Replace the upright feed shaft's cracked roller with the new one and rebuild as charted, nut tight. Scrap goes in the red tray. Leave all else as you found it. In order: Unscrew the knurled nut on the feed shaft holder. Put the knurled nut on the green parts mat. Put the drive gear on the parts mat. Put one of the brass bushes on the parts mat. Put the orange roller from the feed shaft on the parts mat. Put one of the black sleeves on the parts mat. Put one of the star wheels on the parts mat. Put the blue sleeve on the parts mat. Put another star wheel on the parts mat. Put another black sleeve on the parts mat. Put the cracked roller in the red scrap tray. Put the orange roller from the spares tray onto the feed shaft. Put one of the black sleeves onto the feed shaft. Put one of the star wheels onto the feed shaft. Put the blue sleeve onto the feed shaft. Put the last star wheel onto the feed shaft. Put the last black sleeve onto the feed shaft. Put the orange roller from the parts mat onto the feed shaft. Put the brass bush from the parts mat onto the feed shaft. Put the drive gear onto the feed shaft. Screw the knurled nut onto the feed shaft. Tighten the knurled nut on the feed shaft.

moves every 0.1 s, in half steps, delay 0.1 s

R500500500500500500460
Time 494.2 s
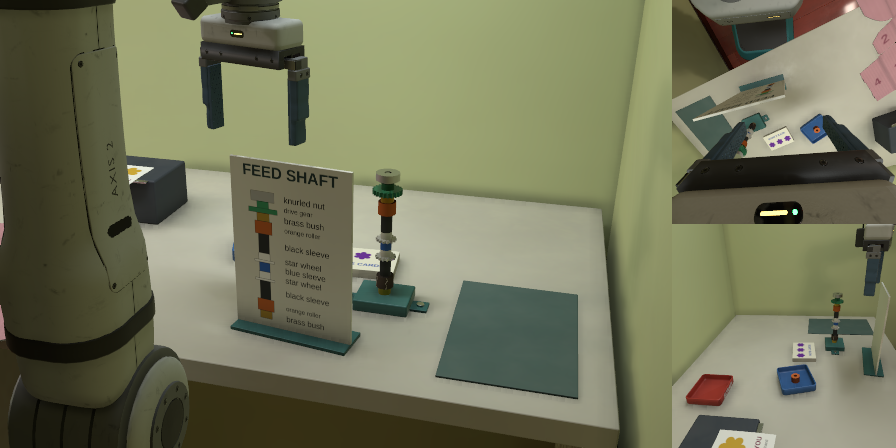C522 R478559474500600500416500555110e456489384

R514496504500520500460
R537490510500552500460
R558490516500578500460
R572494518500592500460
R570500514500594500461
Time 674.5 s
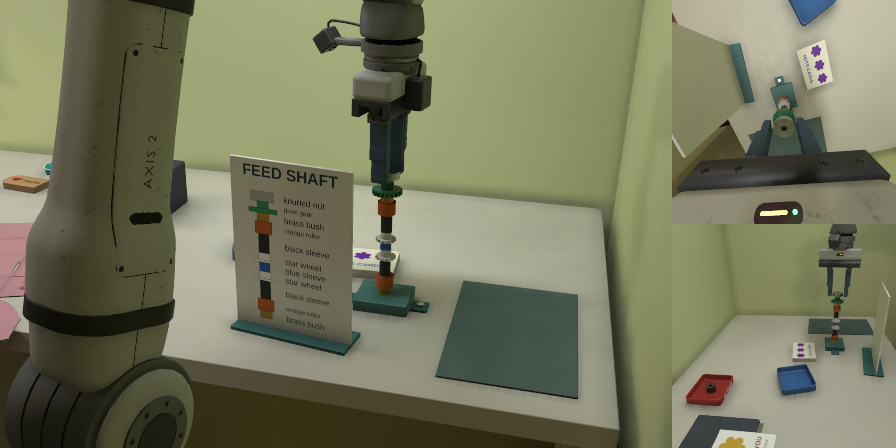C522 R517573479500600500535500594035e469492403

R500498500500386500500
R500500500500388500500
R499500498500388500500
R500500500500386500500
R500500500500386500500
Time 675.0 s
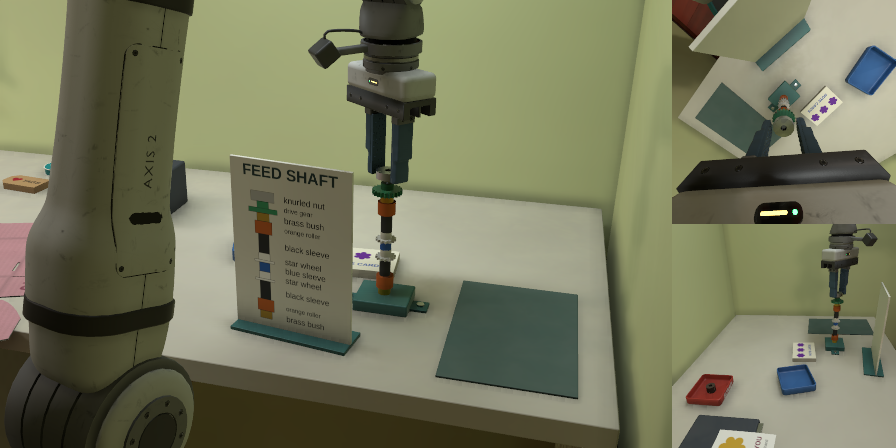C522 R517573479500600500435500576035e469492402

R500500500500386500500
R500500500500386500500
R500500500500388500500
R500500500500388500500
R500498500500386500500
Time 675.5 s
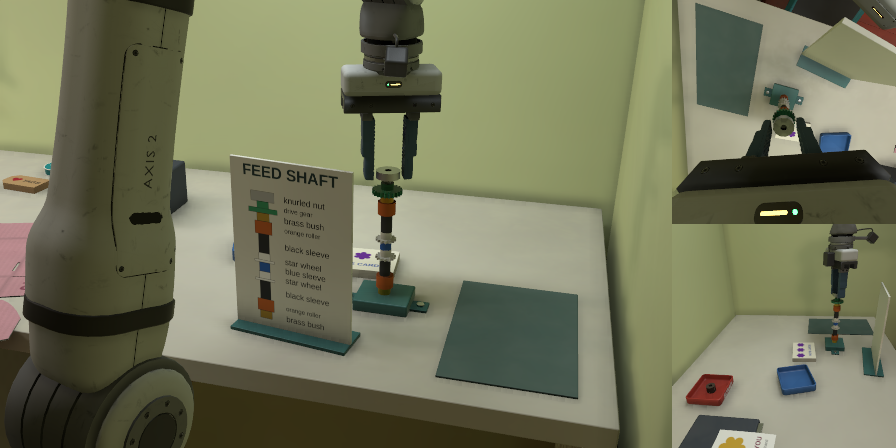C522 R517573479500600500402500481035e469492402

R500498500500386500500
R500500500500388500500
R500500500500388500500
R500500500500386500500
R500500500500386500500
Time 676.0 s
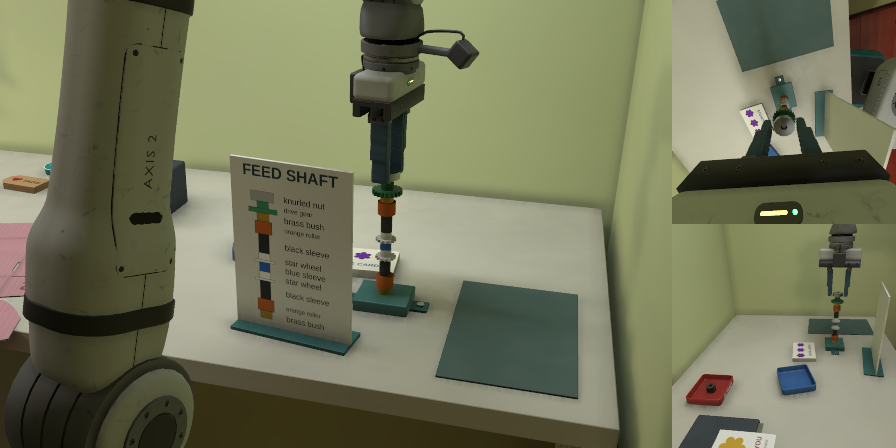C522 R517573479500600500468500405035e469492403

R499500498500386500500
R500500500500394500486
R500498500500434500500
R500500500500476500500
hold
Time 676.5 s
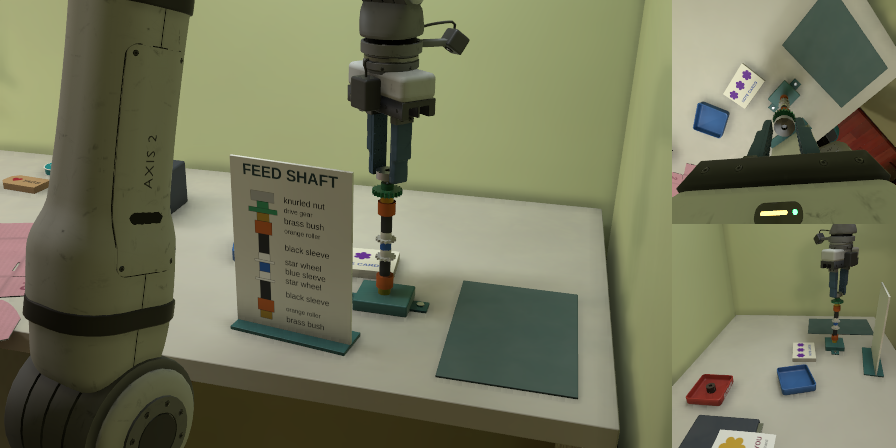C522 R517573479500600500556500417029e469492403

R500500500500508500500
R500500500500548500500
R500500500500590500493
R500500500500610500500
R500500500500612500500
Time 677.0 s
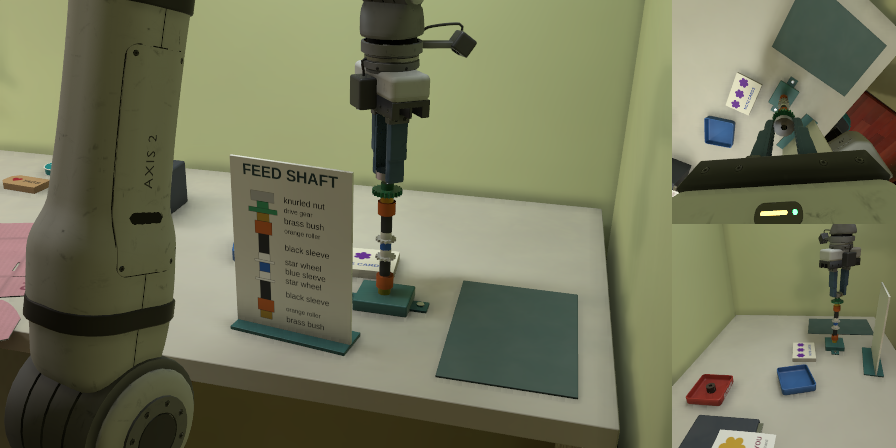C522 R517573479500600500527500404027e469492403

R500500500500614500500
R500500500500614500500
R500500500499614498500
R500500500499614498500
R500500500500612500500
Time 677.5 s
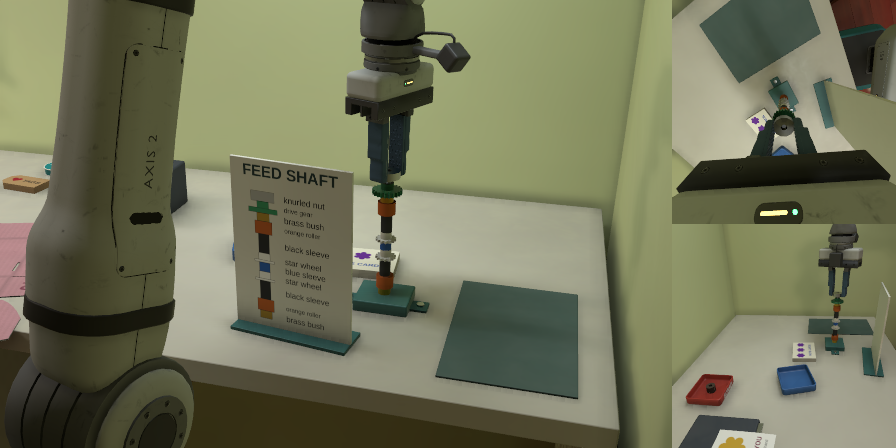C522 R517573479500600500429500429027e469492403

R500500500500612500500
R500500500500614500500
R500500500500614500500
R500500500500614500500
R498500501500614500500
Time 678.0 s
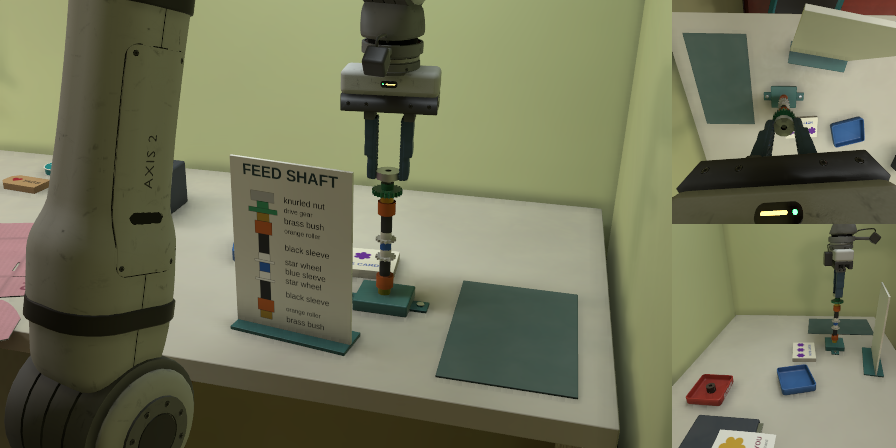C522 R517573479500600500404500527027e469492403

R498500501500614500500
R498500501500612500500
R498500501500612500500
R498500501500614500500
R498500501498614501500
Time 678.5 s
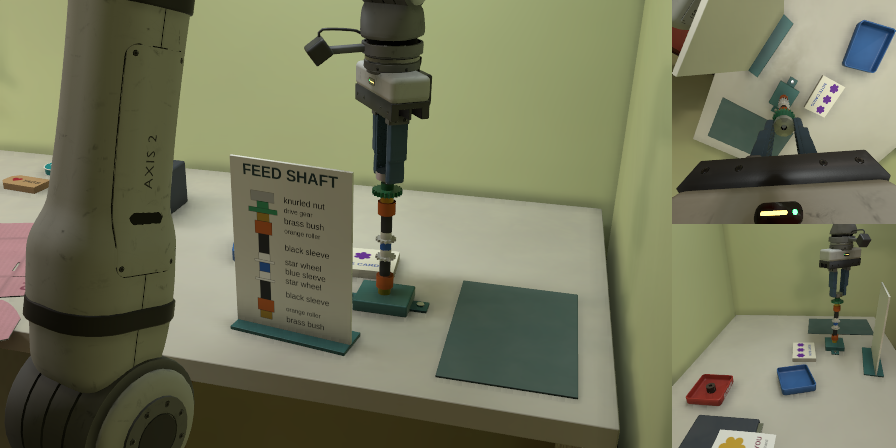C522 R517573479500600501475499597027e469492402

R498500501498614501500
R498500501500614500500
R498500501500614500500
R498500501500612500500
R498500501500612500500
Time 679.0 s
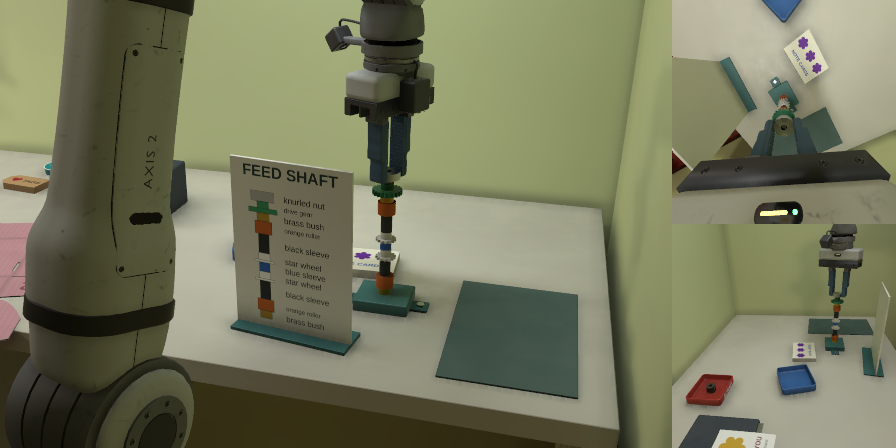C522 R517573479500600500573500568027e469492402

R498500501500614500500
R498500501500606500500
R498500501500566500500
R498500501500524500500
hold
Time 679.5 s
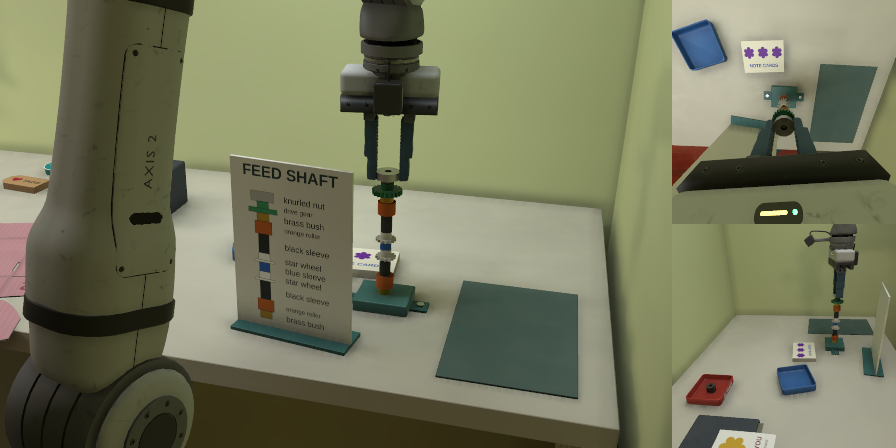C522 R517573479500600500599500485027e469492402

hold
R498500501500500500510
R498500501500500500508
hold
hold
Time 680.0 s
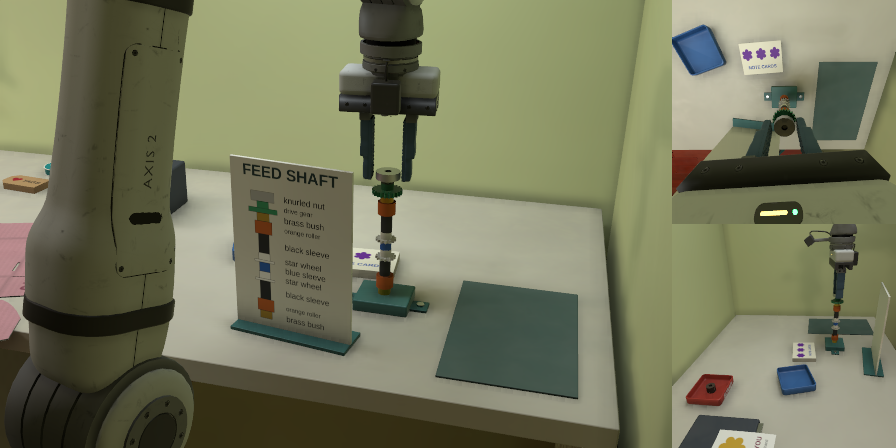C522 R517573479500600500598500482037e469492402

R502500499500492500500
R500500500500452500500
R500498500500410500500
R500498500500390500500
R500500500500388500500
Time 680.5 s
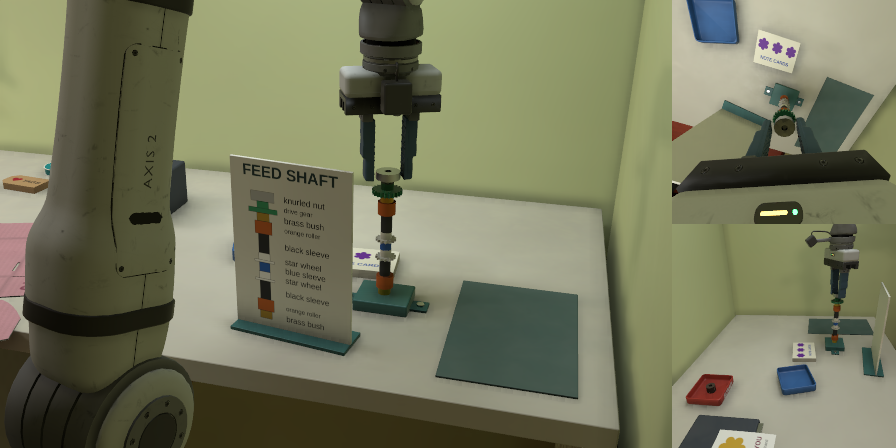C522 R517573479500600500596500527035e469492402

R500500500500388500500
R500500500498386501500
R500500500498386501500
R500500500500386500500
R500500500501386502500
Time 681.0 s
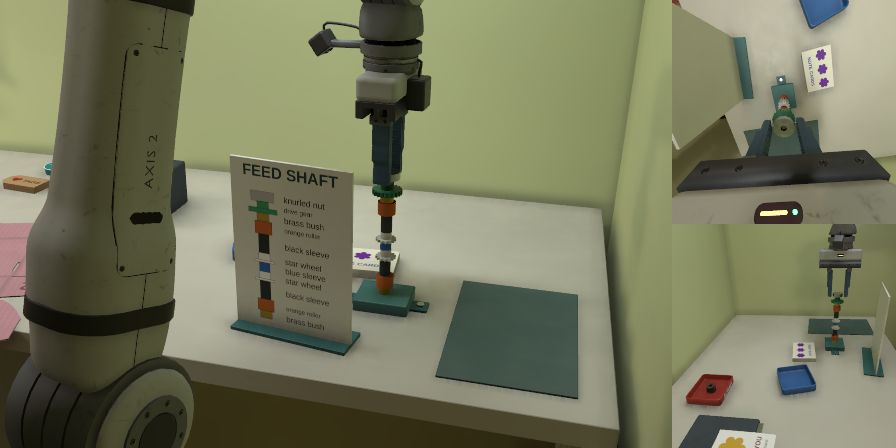C522 R517573479500600500524500597035e469492403

R499498498500388500500
R500500500500388500500
R500500500500386500500
R500500500500386500500
R500500500500386500500
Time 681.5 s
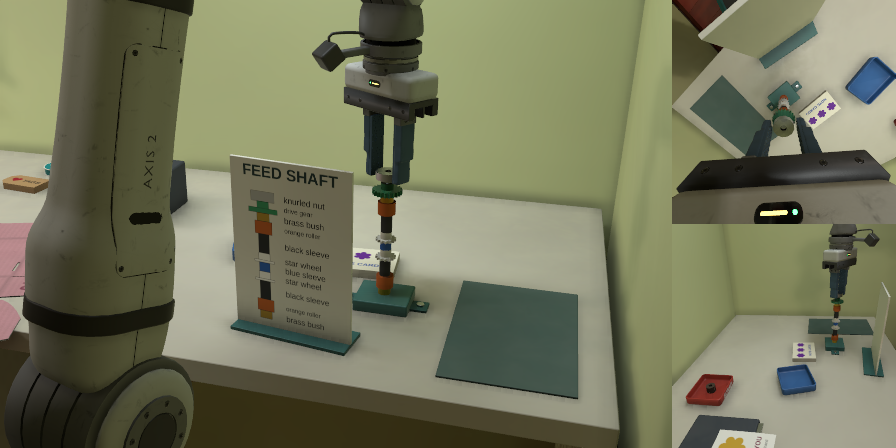C522 R517573479500600500427500569035e469492402

R500498500500388500500
R500500500500388500500
R500500500500386500500
R500500500500386500500
R500500500500386500500
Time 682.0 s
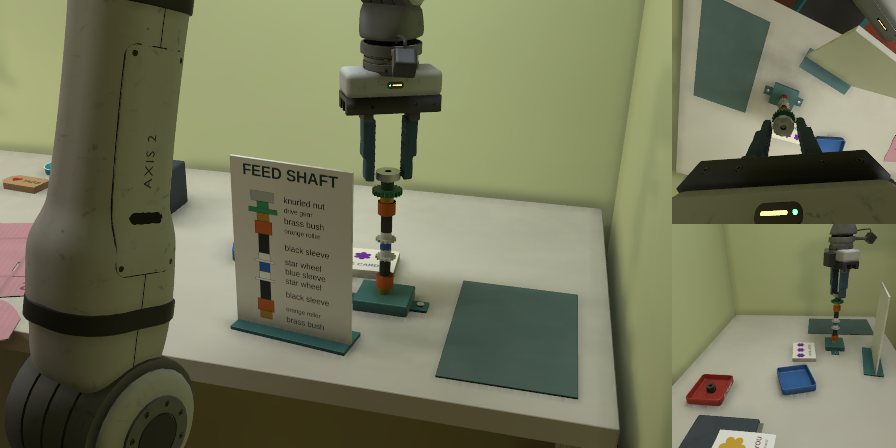C522 R517573479500600500405500470035e469492402

R500500500500388500500
R499498498500388500500
R500498500500386500500
R500500500500386500500
R500500500500386500500
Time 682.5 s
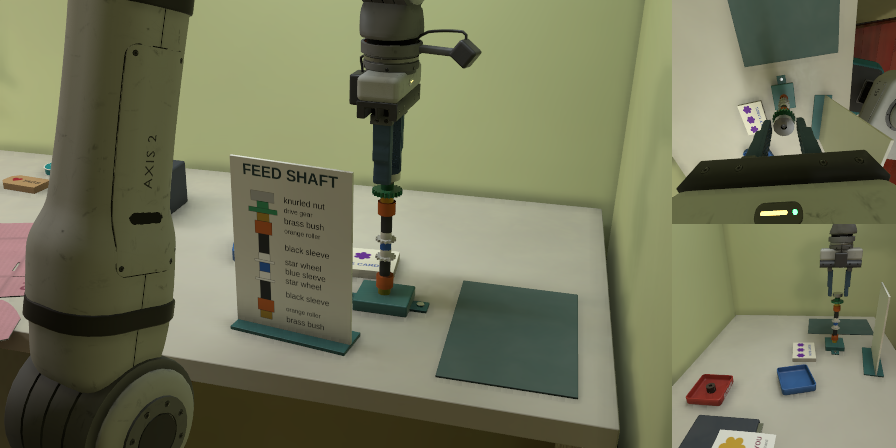C522 R517573479500600500479500402035e469492403

R500500500500388500500
R500500500500396500486
R500500500500434500500
R500500500500474500500
hold
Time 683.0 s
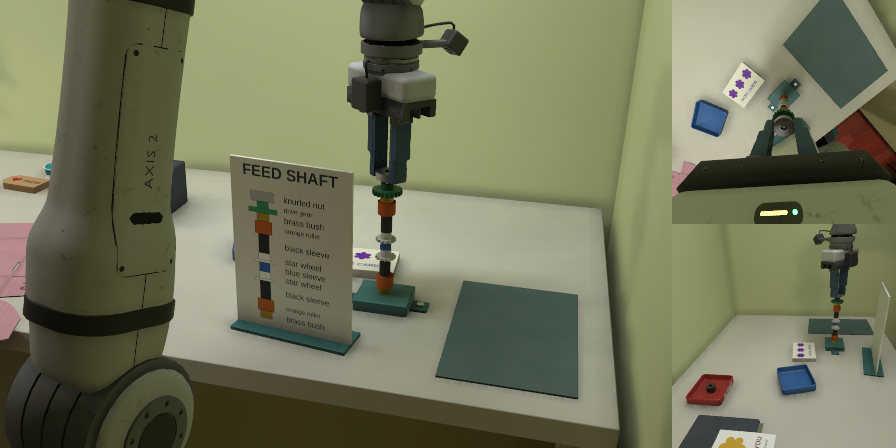C522 R517573479500600500557500418028e469492403

R500500500500508500500
R500500500502548499493
R500500500502590499500
R500500500500610500500
R500500500500614500500
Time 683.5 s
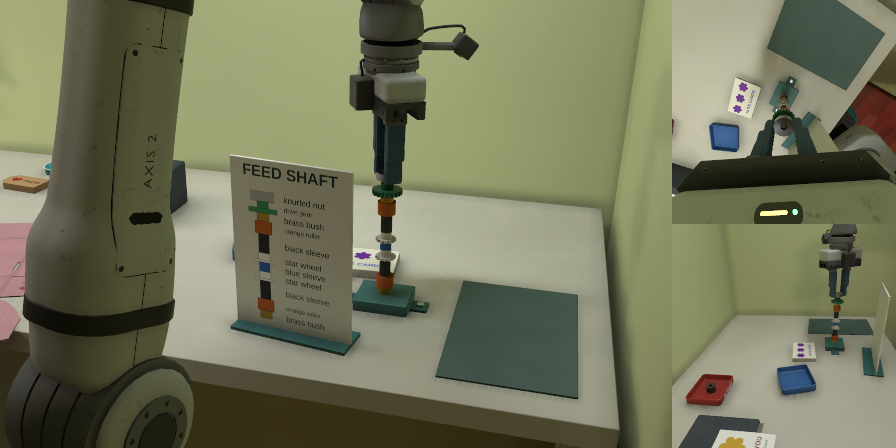C522 R517573479500600500517500401027e469492402

R500500500500614500500
R500500500500614500500
R500500500500614500500
R500500500500612500500
R500500500500612500500
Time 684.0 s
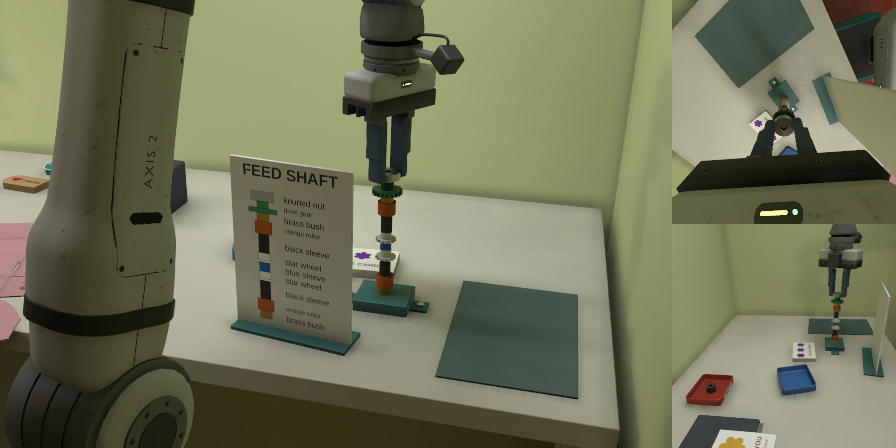C522 R517573479500600500422500437027e469492403

R500500500500614500500
R499500498500614500500
R499500498500614500500
R499500498500614500500
R497500499500614500500
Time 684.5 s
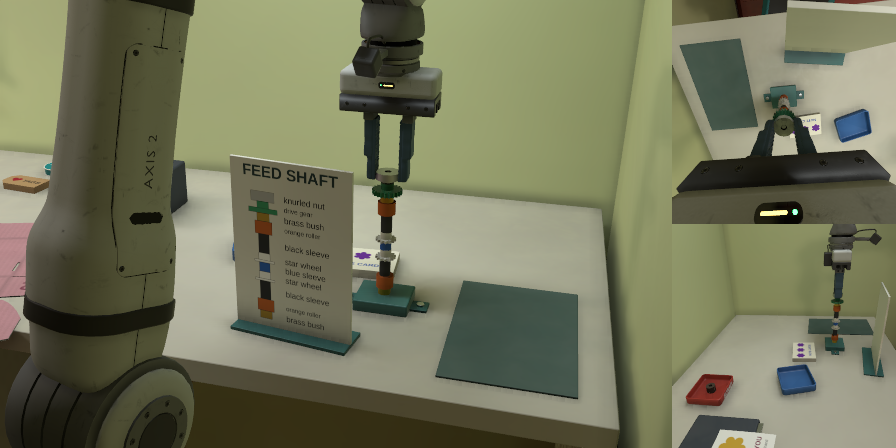C522 R517573479500600501407500537027e469492402

R497500499500612500500
R497500499498612501500
R497500499498614501500
R498500501500614500500
R498500501500614500500
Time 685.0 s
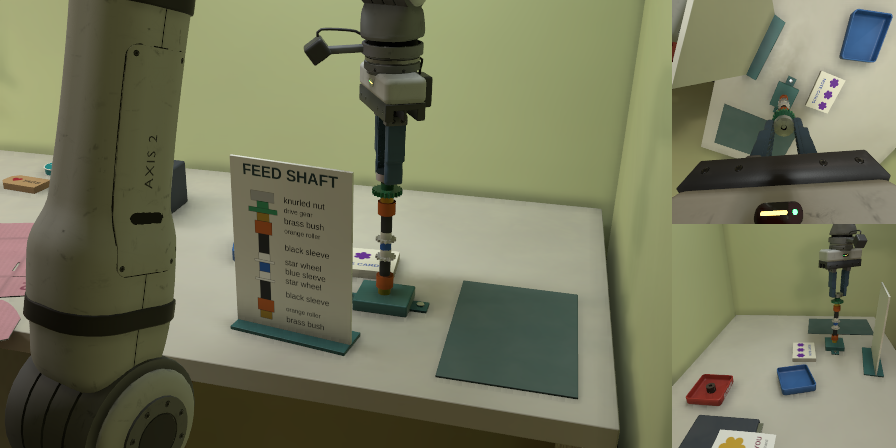C522 R517574479500600500486500599027e469492403

R498500501500614500500
R498500501500612500500
R498500501500612500500
R498500501500614500500
R498500501500614500500
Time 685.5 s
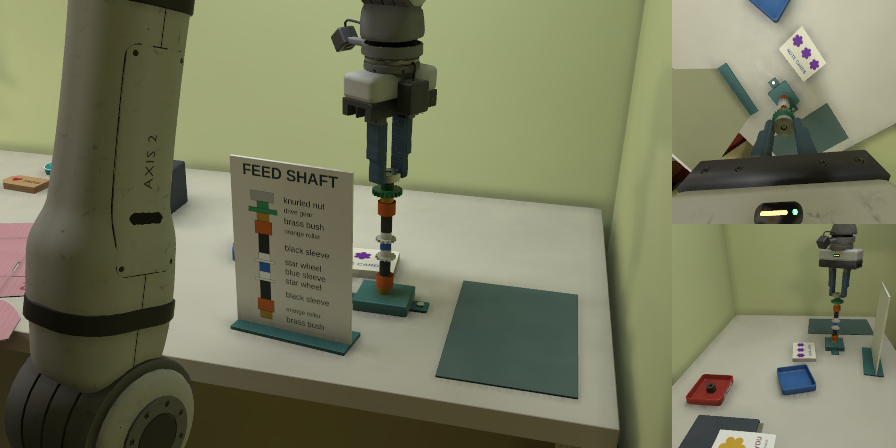C522 R517574478500600500579500561027e469492402

R498500501500614500500
R498500501500606500500
R498500501500566500500
R498500501500524500500
hold
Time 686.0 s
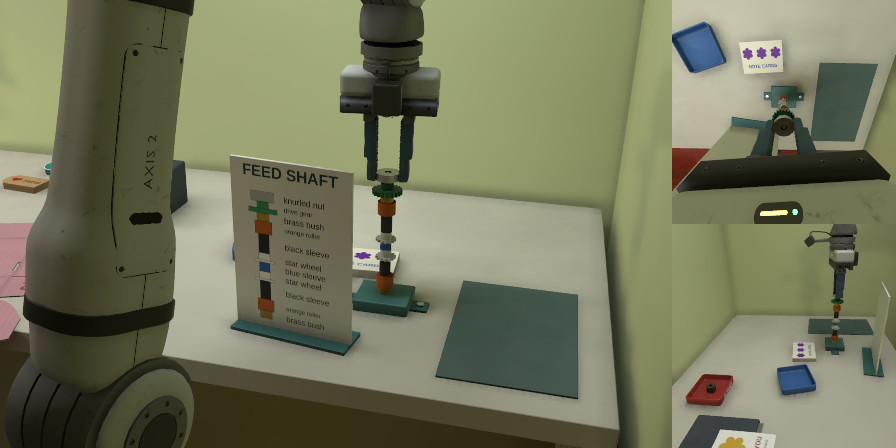C522 R517574478500600500599500483027e469492402

hold
R498500501500500500510
R498500501500500500508
hold
hold
R502500499500490500500
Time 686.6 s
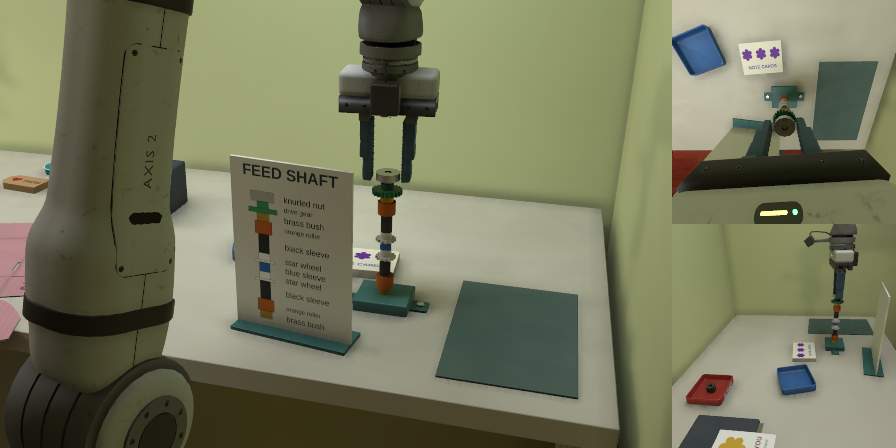C522 R517574479500600500598500482035e469492402

R500498500500452500500
R500498500500410500500
R500500500500390500500
R500500500500388500500
R500500500500388500500
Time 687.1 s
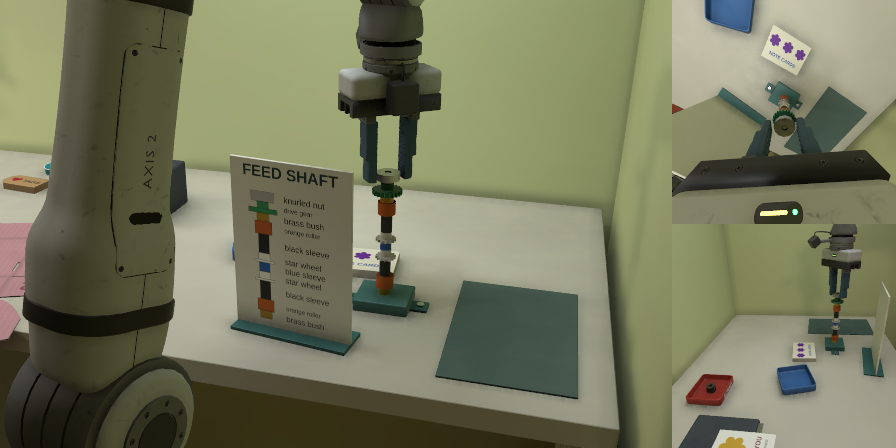C522 R517574479500600500589500546035e469492402

R500500500500386500500
R500500500498386501500
R500500500498386501500
R500500500500386500500
R500498500500388500500
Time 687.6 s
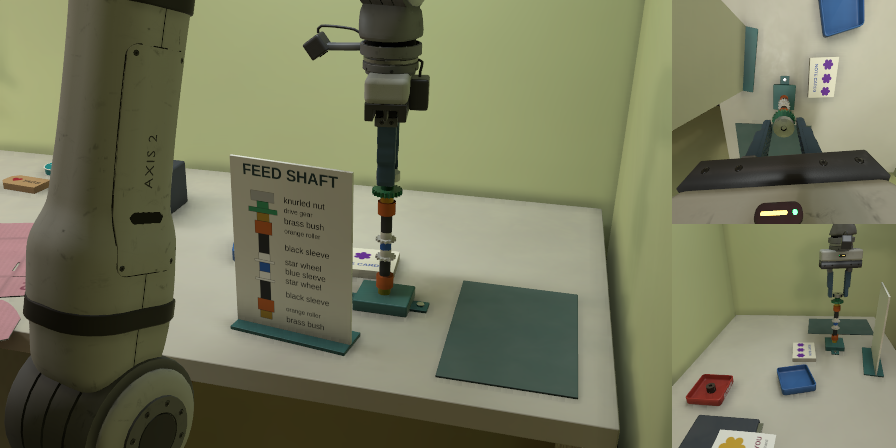C522 R517574479500600500503500600035e469492403

R500498500500388500500
R500500500500386500500
R500500500500386500500
R500500500500388500500
R500500500498388501500
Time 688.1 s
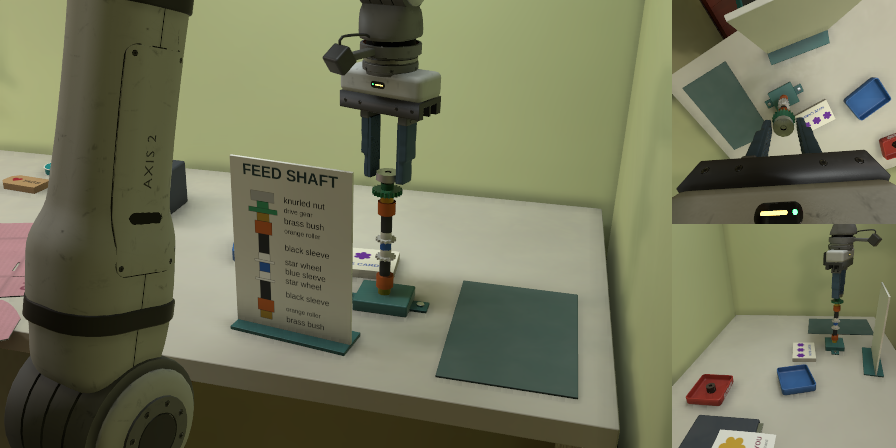C522 R517573479500600500415500552035e469492402

R500500500498386501500
R500500500500386500500
R499500498500386500500
R499498498500386500500
R500500500500388500500
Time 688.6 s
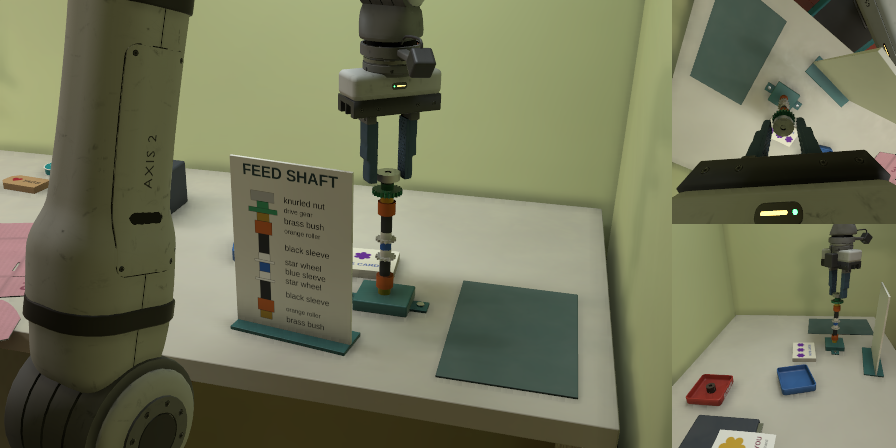C522 R517574479500600500413500451035e469492403

R500500500500388500500
R500500500500386500500
R500500500500386500500
R500500500500386500500
R500500500500388500500
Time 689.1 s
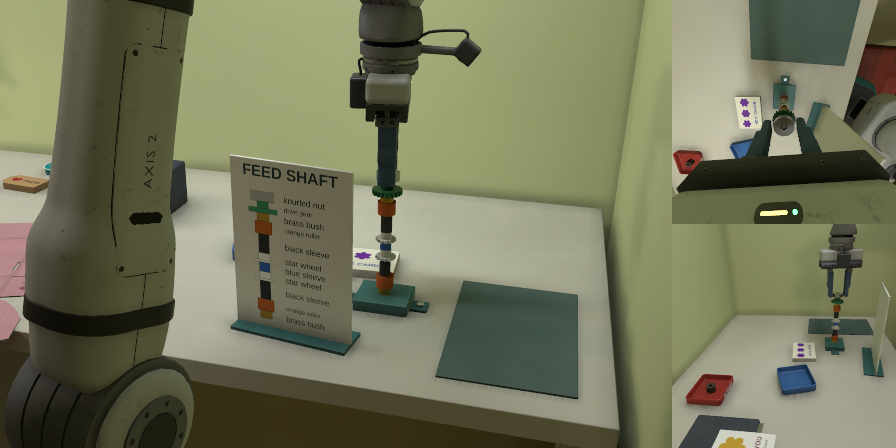C522 R517574479500600500500500400035e469492402

R500498500500396500465
R500498500500434500500
R500500500500474500500
hold
R500500500500508500500
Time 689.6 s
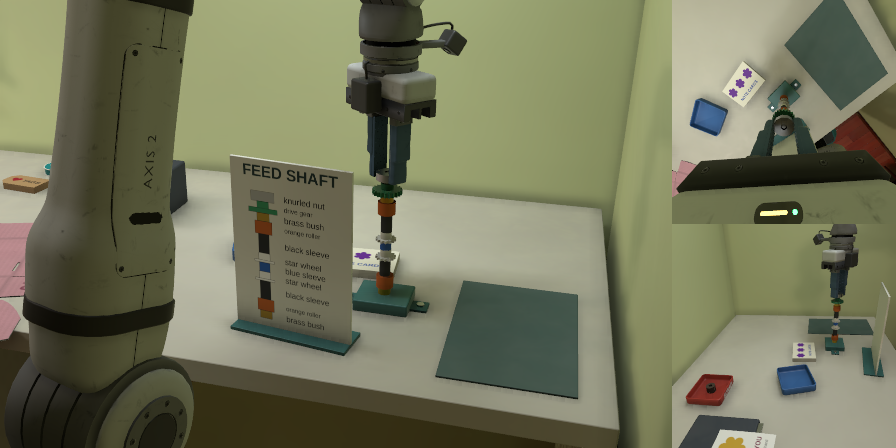C522 R517574478500600500558500419027e469492402

R500500500500548500500
R500500500500590500500
R500500500500608500500
R500500500500612500500
R500500500500612500500
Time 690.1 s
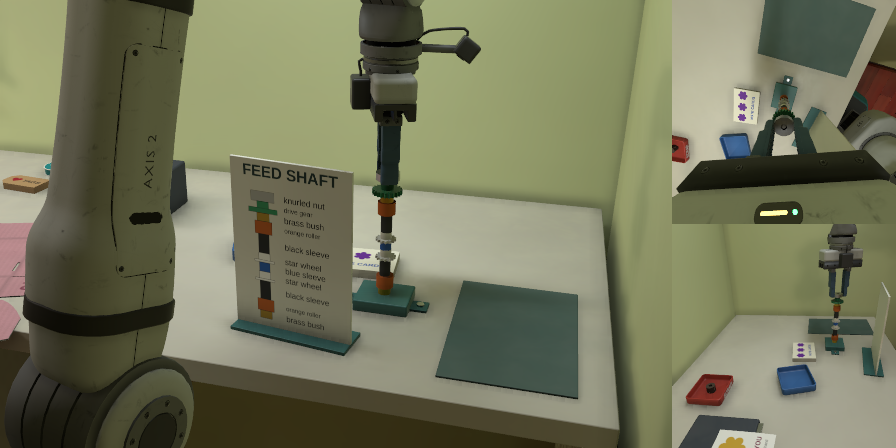C522 R517574479500600500497500400027e469492402

R500500500500612500500
R500500500500612500500
R500500500500612500500
R500500500500612500500
R499500498500612500500
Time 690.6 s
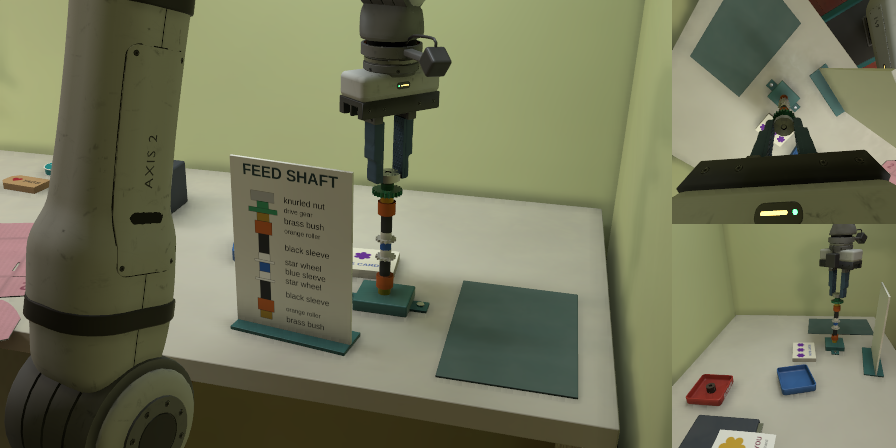C522 R517574479500600500412500453027e469492403

R499500498500614500500
R499500498500614500500
R499500498500612500500
R497500499500610500500
R497500499500596500500
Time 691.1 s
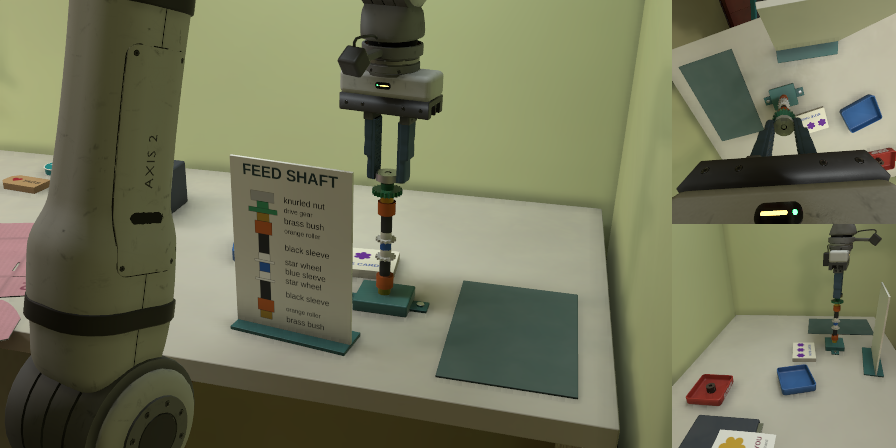C522 R517574479500600500415500553027e469492403

R497500499500580500500
R497500499500562500500
R497500499500546500500
R498500501500526500500
R500500500500512500500
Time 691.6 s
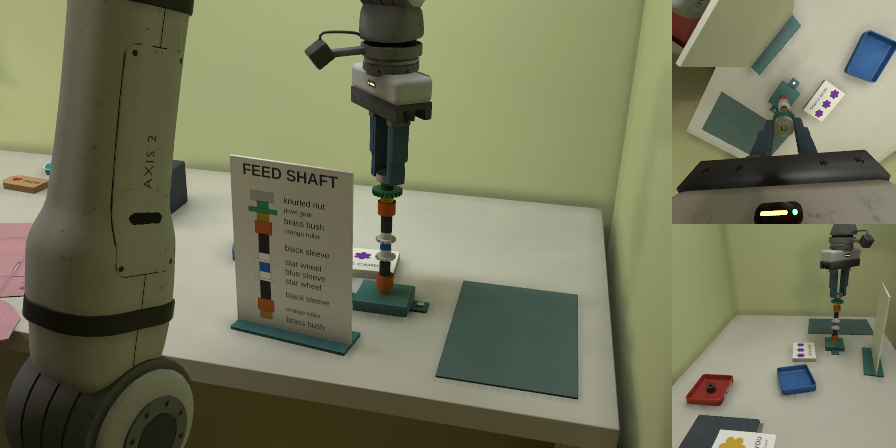C522 R517574478500600500458500591028e469492402

hold
hold
R500500500500504500517
hold
hold
R500500500500502500500
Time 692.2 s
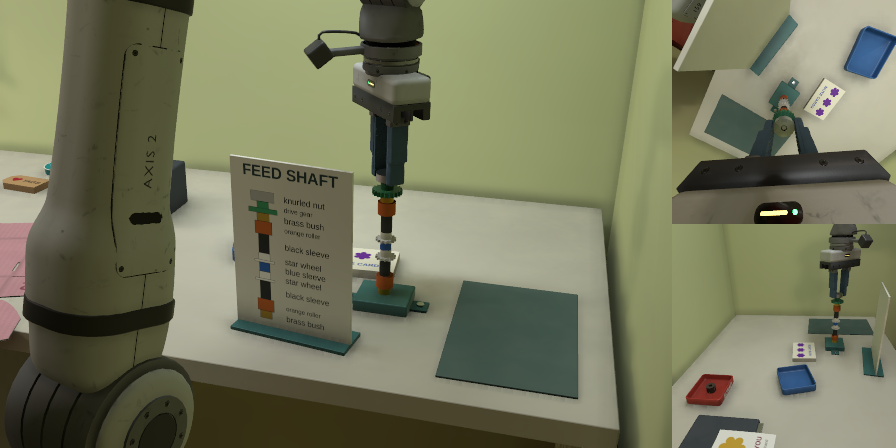C522 R517574479500600500460500592033e469492402

hold
hold
R500496500
R500474500
R499448498500500500523
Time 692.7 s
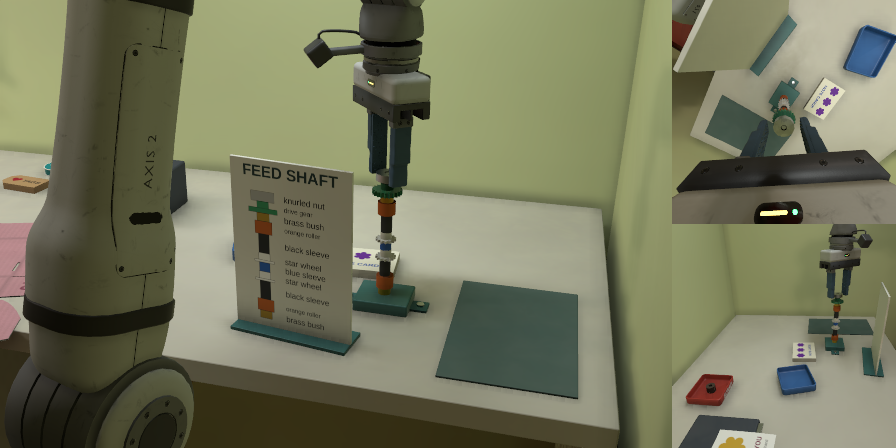C522 R517573479500600500461500592045e469492402

R492424488
R486412477500500500540
R481408470500500500540
R481414469500500500540
R483432474498500501537
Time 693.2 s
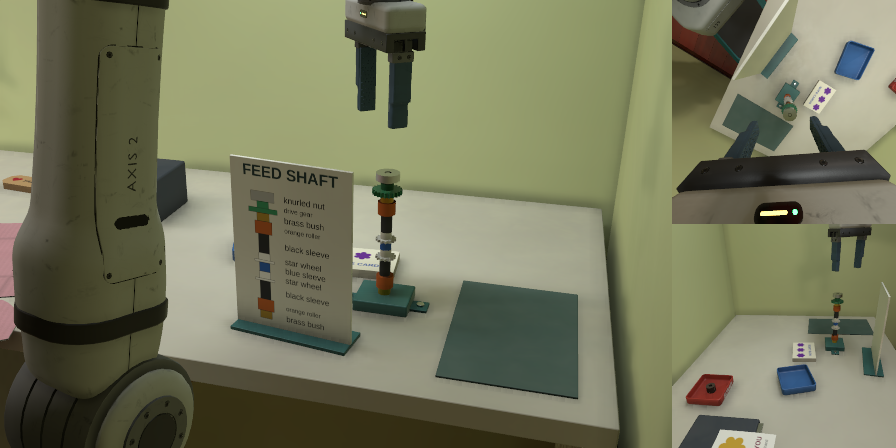C522 R514551474500600501461500592077e465490396

R488454483
R496476493
R499490496
hold
hold
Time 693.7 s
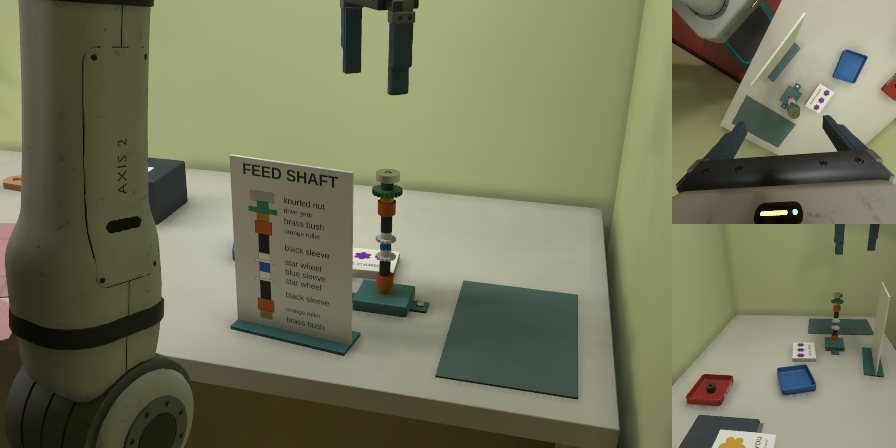C522 R512543470500600500461500592110e462490392

R500500500
hold
hold
hold
hold
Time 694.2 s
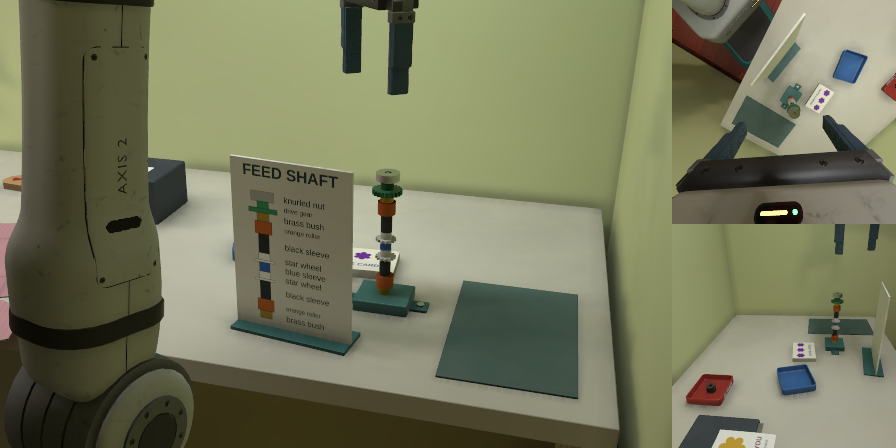C522 R512543470500600500461500592110e462490392

hold
hold
hold
hold
hold
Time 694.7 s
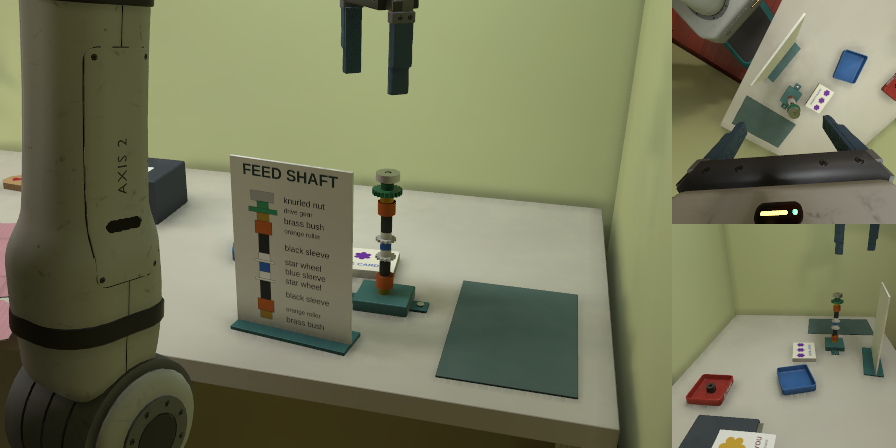C522 R512543470500600500461500592110e462490392

done
